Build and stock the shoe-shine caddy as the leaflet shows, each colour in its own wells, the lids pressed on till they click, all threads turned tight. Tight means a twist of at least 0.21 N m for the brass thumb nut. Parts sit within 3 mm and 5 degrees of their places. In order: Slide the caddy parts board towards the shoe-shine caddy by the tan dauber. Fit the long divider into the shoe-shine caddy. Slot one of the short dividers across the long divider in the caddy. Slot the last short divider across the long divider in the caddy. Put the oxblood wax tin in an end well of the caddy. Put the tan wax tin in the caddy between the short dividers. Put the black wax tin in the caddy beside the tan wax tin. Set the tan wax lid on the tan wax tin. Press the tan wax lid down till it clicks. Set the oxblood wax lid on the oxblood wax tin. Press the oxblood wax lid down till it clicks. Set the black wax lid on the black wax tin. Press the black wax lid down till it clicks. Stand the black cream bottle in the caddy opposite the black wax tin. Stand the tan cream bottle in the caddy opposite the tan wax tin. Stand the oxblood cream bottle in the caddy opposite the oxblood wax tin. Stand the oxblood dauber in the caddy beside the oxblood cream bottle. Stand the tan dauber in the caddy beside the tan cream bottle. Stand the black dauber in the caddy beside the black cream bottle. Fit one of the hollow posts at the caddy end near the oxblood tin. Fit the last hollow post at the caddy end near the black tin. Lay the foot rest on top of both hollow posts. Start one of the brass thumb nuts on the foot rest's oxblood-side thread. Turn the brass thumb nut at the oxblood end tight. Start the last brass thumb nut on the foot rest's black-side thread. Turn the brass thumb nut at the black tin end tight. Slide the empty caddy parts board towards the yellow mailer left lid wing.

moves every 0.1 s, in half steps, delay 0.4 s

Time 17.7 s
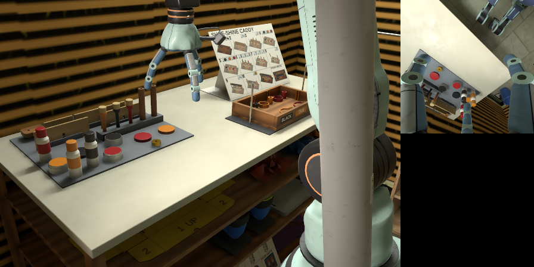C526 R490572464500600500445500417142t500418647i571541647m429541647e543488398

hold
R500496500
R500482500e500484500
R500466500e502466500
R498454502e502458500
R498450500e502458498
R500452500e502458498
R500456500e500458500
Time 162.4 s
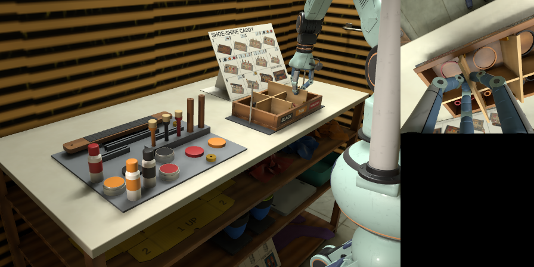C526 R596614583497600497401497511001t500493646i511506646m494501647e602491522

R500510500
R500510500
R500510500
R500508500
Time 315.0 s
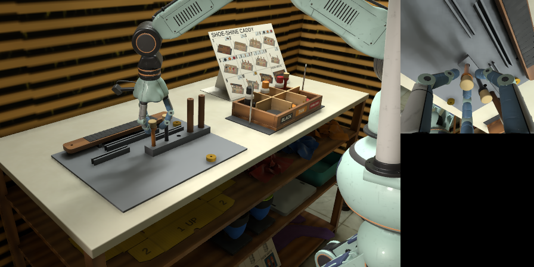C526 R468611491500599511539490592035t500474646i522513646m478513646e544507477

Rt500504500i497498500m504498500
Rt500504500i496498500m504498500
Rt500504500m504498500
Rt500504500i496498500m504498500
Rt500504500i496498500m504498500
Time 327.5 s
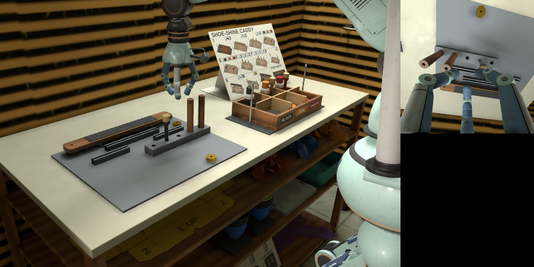C526 R484593509501600500411501455035t500474647i522512647m478513647e560492487

R498516500
hold
hold
R500500500
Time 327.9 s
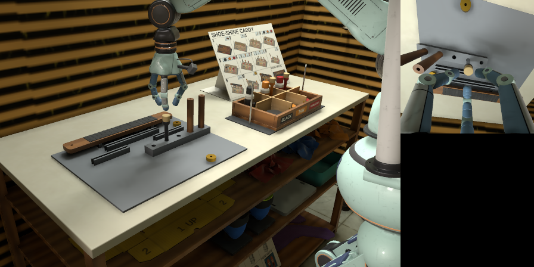C526 R478598502501600500411500455035t500474647i522512647m478513647e554497484

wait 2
R500516500
R500532500
R498538502500498500500
R500538502
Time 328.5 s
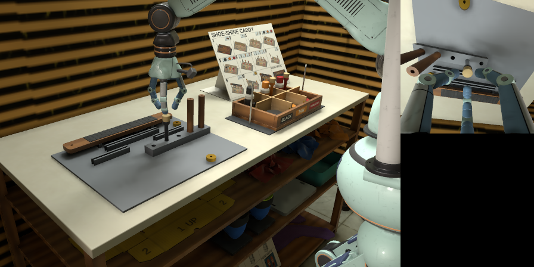C526 R477601502500600500411500455035t500474647i522512647m478513647e553498484

R500532500
R500520498
R500510500
R500504500
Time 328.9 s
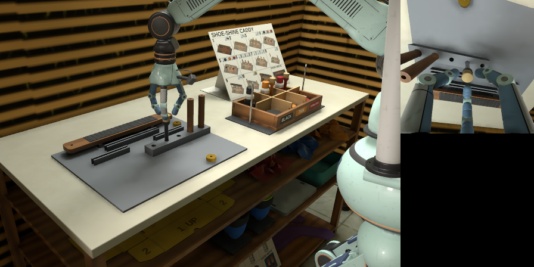C526 R477605502500600500411500454035t500474647i522512647m478513647e551500485

hold
Rt500506500i495497500m505497500
hold
Rt500506500i495497500
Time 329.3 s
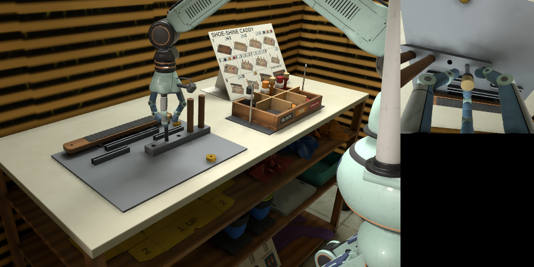C526 R477611502500600500411500454035t500474647i522512647m478513647e550503485

Rt500506500i494497500m505497500
Rt500506500i495497500m505497500
Rt500503500i494497500m505497500
Rt500503498i495497497m505497497
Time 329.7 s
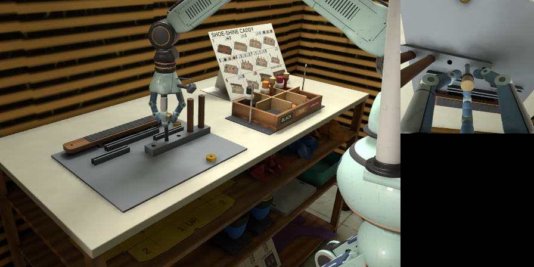C526 R477611502500600500411500454028t500479647i519511647m481511647e550503485

Rt500506496i491495494m509495495
Rt500510495i488493492m512493493
hold
Rt500509496i489494494m511494494
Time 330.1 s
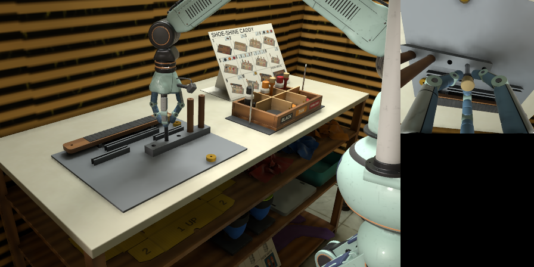C526 R477611502500600500411500454020t500482648i516509648m484510648e550502485

hold
hold
R500482500
R500462500
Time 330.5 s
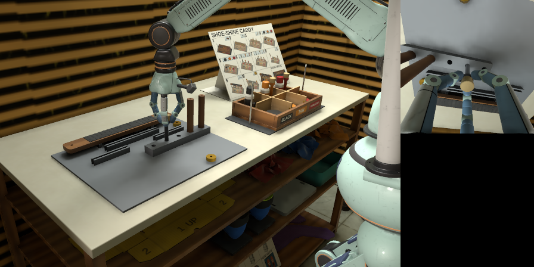C526 R477611502500600500411500454019t500483646i515508646m484509647e550503485

R500442500
R504428503
R512412511
R522406521500502500500
R534408534
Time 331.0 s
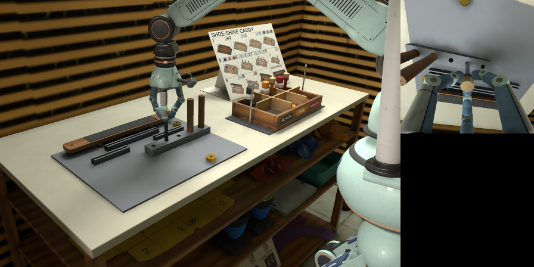C526 R477607502500600500411500454019t500483646i515508646m484509647e551501485

R546416544
R556428554
R563442560
R570454567
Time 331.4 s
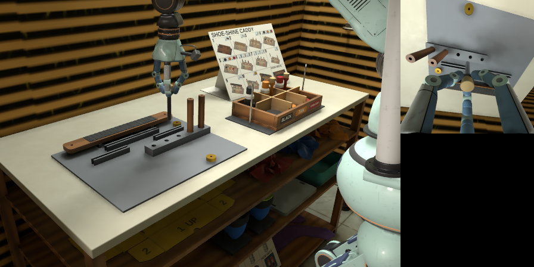C526 R479589504499600500411500454019t500483646i515508646m484509647e558492485

R571462570
R573470572500502498500
R576476575
R575482573
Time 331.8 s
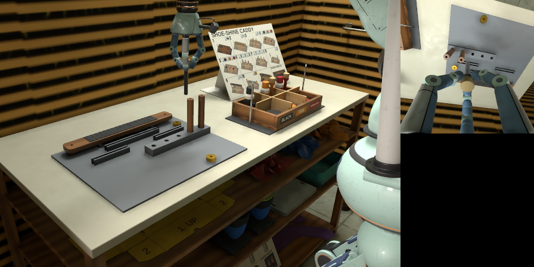C526 R493571517499600500411499455019t500483646i515508646m484509647e570483487

R576486575
R578492575
R576496575
R576502575500502498500
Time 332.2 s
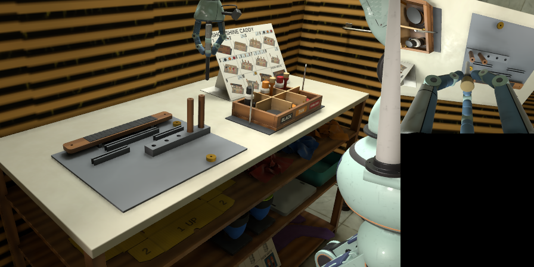C526 R510565533499600500411499455019t500483646i515508646m484509647e581477490

R576510575
R576520575
R573530572
R570544567502502500500
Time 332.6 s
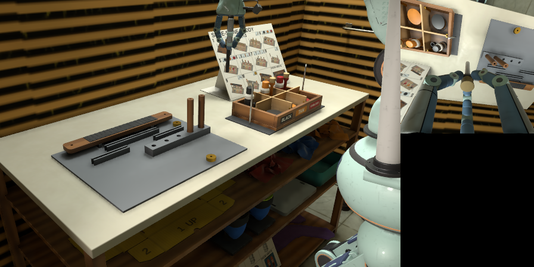C526 R527564550500600499410499456019t500483646i515508646m484509647e588475493

R563558562
R551570551
R541580541
R527582526
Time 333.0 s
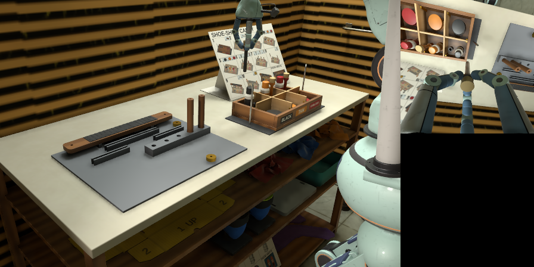C526 R544569566500600499410499456019t500483646i515508646m484509647e592476499

R517574516
R509560508
R505552503
R502538500
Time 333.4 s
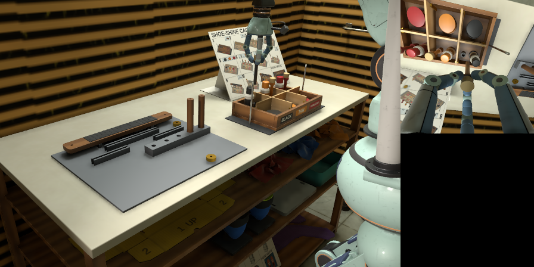C526 R554585576499600499410499457019t500483646i515508646m484509647e592481508

R500522502
R500510500500502500500
R500504500
hold
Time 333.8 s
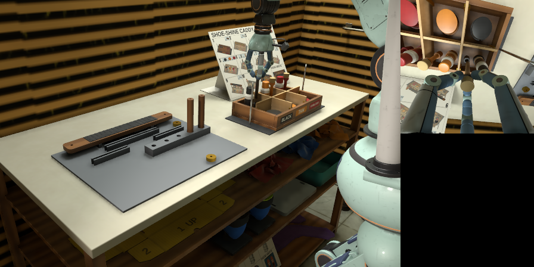C526 R556598578500600499410499457019t500483646i515508646m484509647e590485514

hold
hold
Ri489495495m511493494
R500500500502500498500
R500502500
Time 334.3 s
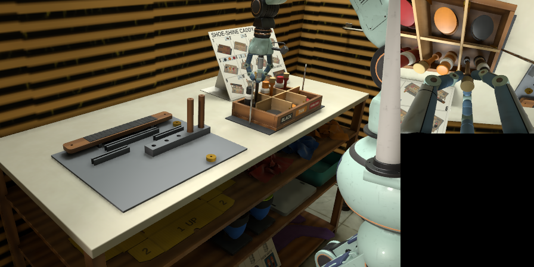C526 R556600578500600499409499458019t500483646i515508646m484509647e590487515

R500502498502500498500
R500504500
R500508500
R500510500
R500508500
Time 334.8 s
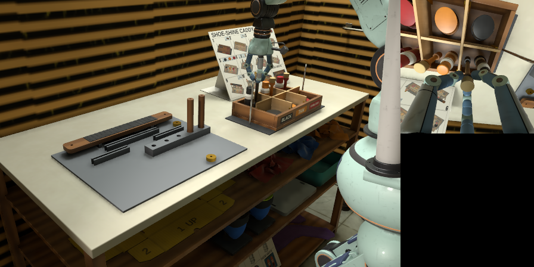C526 R556600578500600501409501458019t500483646i515508646m484509647e589487515

R500508500
R500508500
R500508500
R500508500
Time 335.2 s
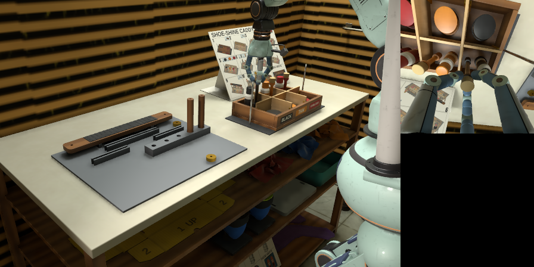C526 R556602578501600501409501458019t500483646i515508646m484509647e589487516

R500510500
R500512500
R500512500
R500512500
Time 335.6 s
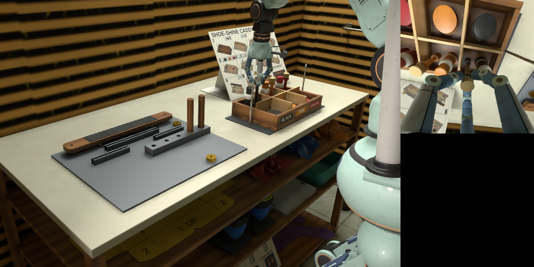C526 R556604578501600501409501458019t500483646i515508646m484509647e589488516

R500510500
R500510500
R500510500
R500508500
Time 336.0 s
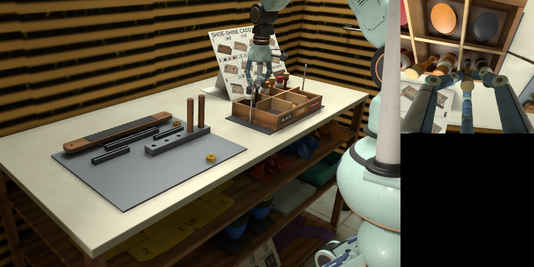C526 R556606578501600501409501458019t500483646i515508646m484509647e588489517

R500506500
hold
Rt500504498i495497498m506496497
Rt500499500i499500500m501500500
